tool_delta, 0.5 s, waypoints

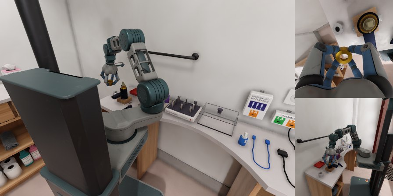R -282 383 977, -17 95 24, -24 20 -95, 42, tips 0 -30 157, 31 0 157, 0 30 157, -30 0 157. Base. Camera 1351, 1 47 88, 100 -1 0

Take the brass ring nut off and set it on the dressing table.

R488532616484527544485t500520492i471500486m499470485r529500486 B500500500
